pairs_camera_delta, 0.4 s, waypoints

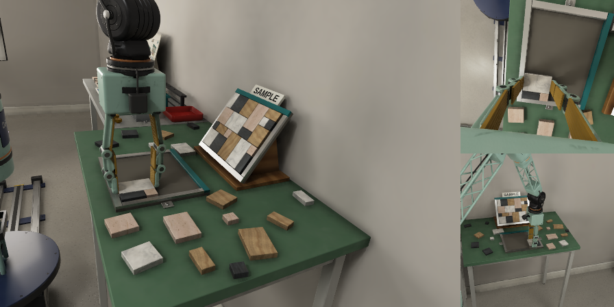R -216 56 717, -9 92 39, 88 -11 47, 76. Base. Camera 384, 8 -92 -38

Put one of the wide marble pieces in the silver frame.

position x=+0 y=+0 z=+0 rotation rx=-0.1 ry=-0.1 rz=+0.0 grip=+15 | base forward=+0 left=+0 turn_left=+0.0
